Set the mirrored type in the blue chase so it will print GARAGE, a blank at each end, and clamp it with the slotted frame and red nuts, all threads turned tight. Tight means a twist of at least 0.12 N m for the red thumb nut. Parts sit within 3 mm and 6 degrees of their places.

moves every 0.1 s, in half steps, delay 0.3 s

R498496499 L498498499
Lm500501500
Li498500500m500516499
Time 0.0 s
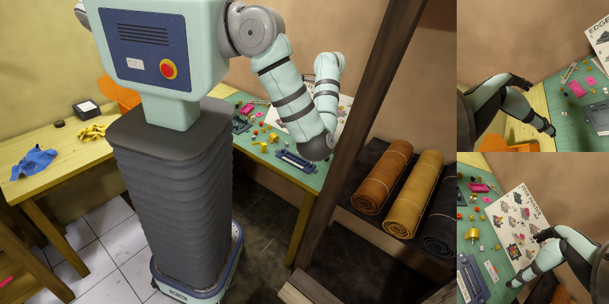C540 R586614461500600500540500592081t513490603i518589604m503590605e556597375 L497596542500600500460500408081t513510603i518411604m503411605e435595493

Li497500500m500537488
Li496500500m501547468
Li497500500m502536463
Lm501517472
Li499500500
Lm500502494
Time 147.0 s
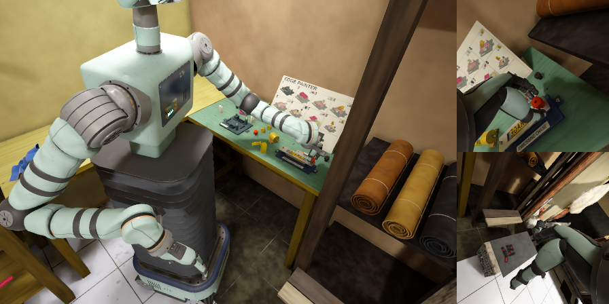C540 R472666330500600500595500468081t513490603i518589604m503590605e377621345 L588668440500600500429500430031t513482605i520439606m506440605e525627482

Lt500496500i500506500m500505500
Lt500499500i500502500m500501500
Lt501490497i499505498m499505498
Lt502482494i498509497m499508496
Lt502477491i498511495m499511494
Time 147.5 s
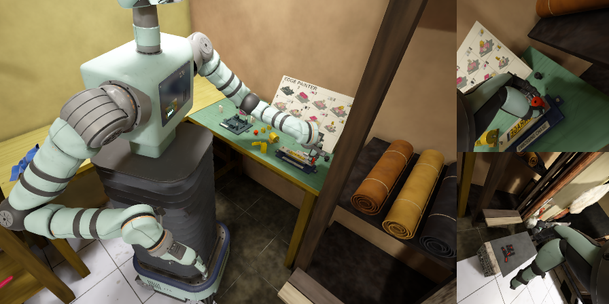C540 R472666330500600500595500468081t513490603i518589604m503590605e377621345 L588668440500600500429500430017t513476605i521447606m506447606e525627482

L499496502500506500500
L499496502500530500500t502478491i498512495m500512495
L500496502500556500500i497512496
L500494502500582500500
L500496502498600500500e517444601
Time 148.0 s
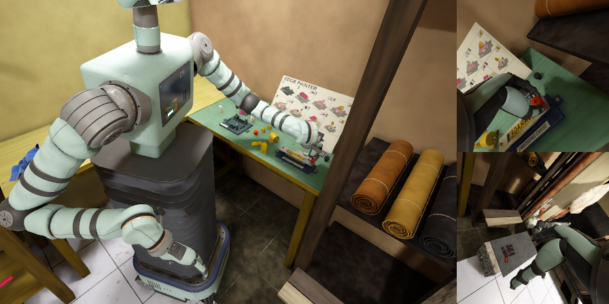C540 R472666330500600500595500468081t513490603i518589604m503590605e377621345 L588669440500600500422500437014t513474604i521448605m505448605e525626485

L500496502498606500500
L498496500498608500500
L498496500498610500500
L498496500498608500500
L498496500498598500500e533430516
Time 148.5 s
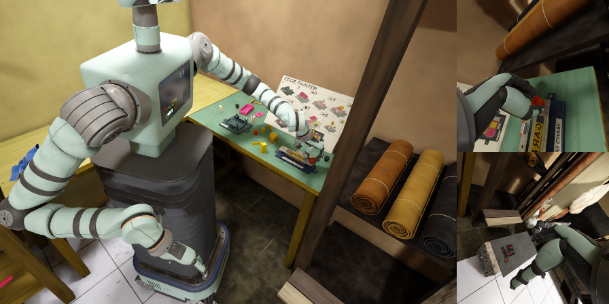C540 R472666330500600500595500468081t513490603i518589604m503590605e377621345 L588669440500600501403499523014t513475604i520448605m506448605e528612508

L499496502498590500500
L500496502500588500500
L500496502500592500500
L500496500498598500500
L500496500498604500500
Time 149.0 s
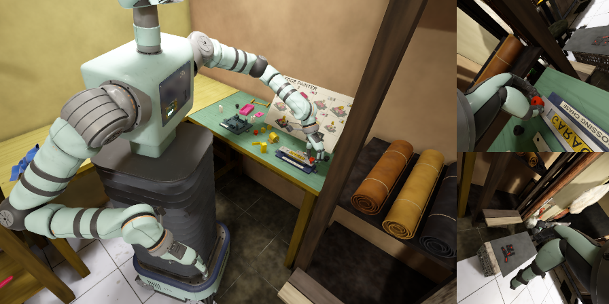C540 R472666330500600500595500468081t513490603i518589604m503590605e377621345 L588669440500600501461499592014t514474604i520448605m506448605e535598512

L498494500498600500500
L498494500500584500500
L498494500502558500500
L496494501502526500500
hold
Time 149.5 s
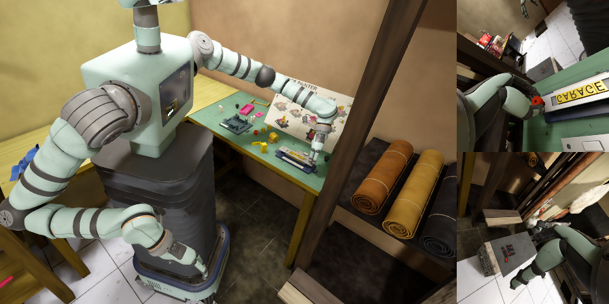C540 R472666330500600500595500468081t513490603i518589604m503590605e377621345 L589669440500600499542501591014t514474604i520448605m506448605e540603496

Lt498478492m499510496
hold
Lt498487496i499507498m499506498
Lt500499500i500501500m500501500
Lt500501500i500499500m501499500
L498496500500502500500t500501500i500498500m501498500
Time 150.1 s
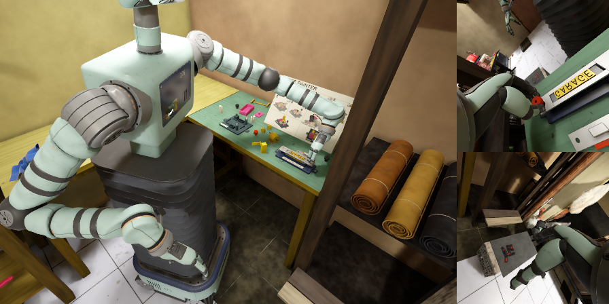C540 R472666330500600500595500468081t513490603i518589604m503590605e377621345 L589668440500600500557500582015t515475604i520447606m505448605e542602487

Lt500501499m501498499
Lt500502499i500497499m500497499
Lt499508500i500492500m500491500
Lt498508500i500492500m499490500
Lt498505500m499493500
Lt498502500m499498500
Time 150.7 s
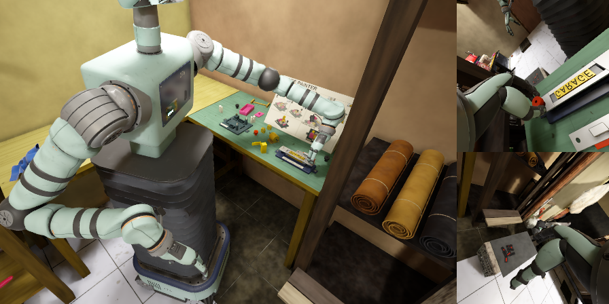C540 R472666330500600500595500468081t513490603i518589604m503590605e377621345 L589668440500600500558500581020t516478604i520445606m506446605e542602486

hold
hold
L498496500500488500500
L499496502500462500500
L499498502500434500500
L499498502500410500500e474494591
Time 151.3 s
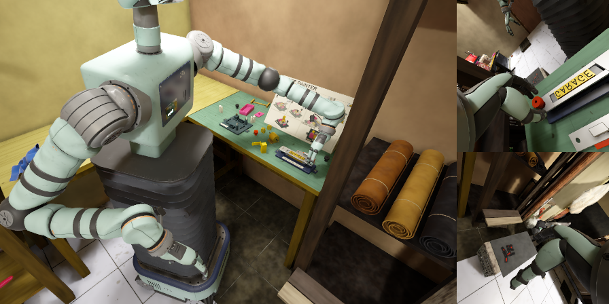C540 R472666330500600500595500468081t513490603i518589604m503590605e377621345 L589668439500600500557500582035t513485604i520437606m505437605e542602488

L499496502500398500500
L498496500500398498500
L498498499500402498500
L495498497498412499500e489488530
L495496495496418499500e473538517
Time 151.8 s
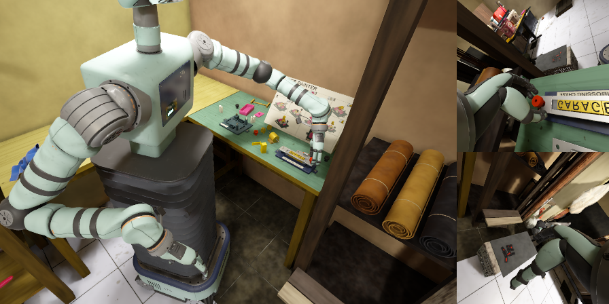C540 R472666330500600500595500468081t513490603i518589604m503590605e377621345 L589668440500600502495498600035t513485604i520437606m505437605e537600506

L498496499498410500500e464568503
L501496504500398498500
L503496503501392498500
L502496501501390498500
L500496500501390498500
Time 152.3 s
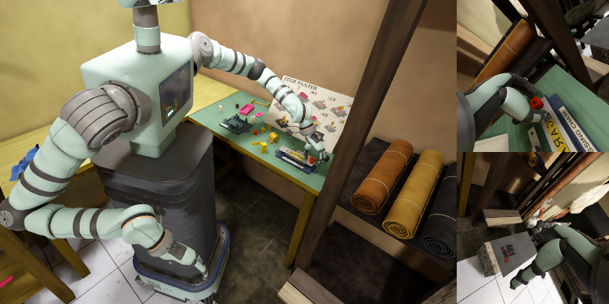C540 R472666330500600500595500468081t513490603i518589604m503590605e377621345 L588669439498600501421498561035t513485604i520437606m505437605e532604513

L498498500502392500500
L496498501504404499500
L496498501504422499500
L496498501502450501500e495514439
L496500501502478501500
